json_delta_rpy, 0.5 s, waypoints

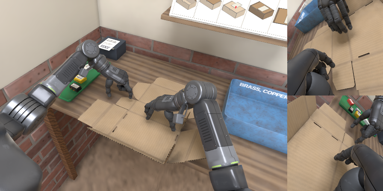R 604 -70 42, 5 0 -100, 17 98 1, 94, tips 15 -8 124, 20 97 127, 4 104 125, -13 103 122, -28 102 104. L 676 129 39, 2 -9 -100, -20 98 -9, 52, tips 15 0 125, 15 -90 125, 6 -44 74, -10 -40 67, -21 -39 60. Base. Camera 124 -168 614, 69 24 -68, 37 -93 4

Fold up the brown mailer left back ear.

{"right": {"position": {"x": -0.4, "y": -0.9, "z": -26.4}, "grip": 0.97, "thumb": {"thumb_x": 0.1, "thumb_y": -0.3, "thumb_z": -0.1}, "index": {"index_x": 0.1, "index_y": 4.2, "index_z": -1.5}, "middle": {"middle_x": 0.0, "middle_y": -2.3, "middle_z": 0.0}, "ring": {"ring_x": -0.1, "ring_y": -0.4, "ring_z": -0.1}, "little": {"little_x": 0.1, "little_y": -0.5, "little_z": 0.5}}, "left": {"position": {"x": 0.2, "y": -3.3, "z": -30.7}, "rotation": {"roll": 0.0, "pitch": -0.1, "yaw": 0.0}, "grip": 0.32, "thumb": {"thumb_x": 0.7, "thumb_y": -16.0, "thumb_z": -17.4}, "index": {"index_x": 0.3, "index_y": 13.0, "index_z": -16.6}, "middle": {"middle_x": 0.0, "middle_y": 0.0, "middle_z": -0.1}, "ring": {"ring_x": 0.0, "ring_y": -0.3, "ring_z": -0.1}, "little": {"little_x": 0.3, "little_y": 0.0, "little_z": 0.1}}}
